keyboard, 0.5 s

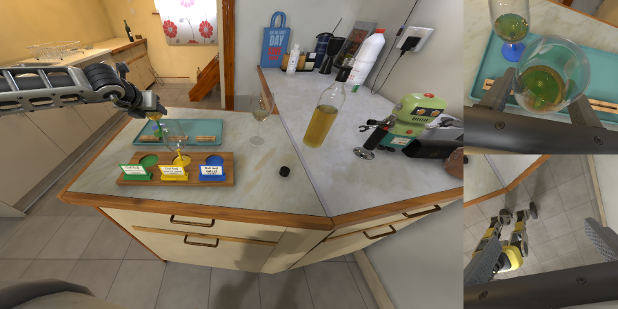R 394 4 113, 0 100 0, 98 0 -20, 110. L -276 269 501, 1 71 71, 100 0 -1, 64. Base. Head 12 44. Camera 406, 0 69 72, 100 0 0

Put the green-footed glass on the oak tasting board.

L> a8 f11 s94 x5
